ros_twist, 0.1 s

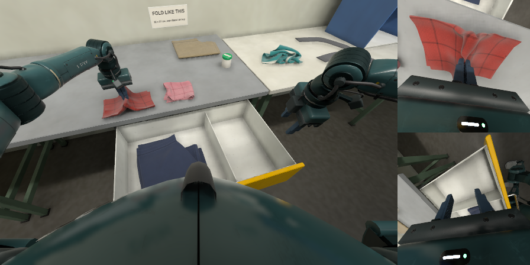R 427 -283 963, 22 0 -98, -98 1 -22, 50. L 648 326 888, 12 2 -99, -32 95 -1, 3. Base. Head 0 52. Camera 104 0 1326, 61 0 -79, 0 -100 0

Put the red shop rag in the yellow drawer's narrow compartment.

right_twist: {linear: {x: 0.000, y: 0.000, z: 0.000}, angular: {x: 0.00, y: 0.00, z: 0.00}}
right_gripper: {position: 0.050}
left_twist: {linear: {x: -0.004, y: 0.002, z: 0.110}, angular: {x: 0.00, y: 0.00, z: 0.00}}
left_gripper: {position: 0.000}
cmd_vel: {linear: {x: 0.000, y: 0.000}, angular: {z: 0.00}}
head: {pan: 0.00, tilt: 0.00}
